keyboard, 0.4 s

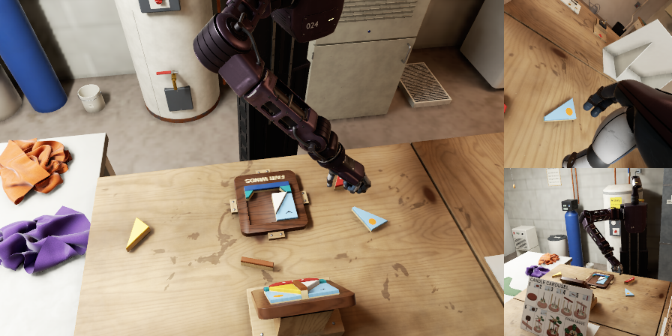R 231 728 532, 0 100 0, 98 0 -19, 59, tips 12 3 105, 20 75 105, 5 75 105, -9 34 55, -18 33 50. Base. Camera 874, 0 78 63, 100 0 0

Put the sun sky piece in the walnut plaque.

> d11 s2 e12
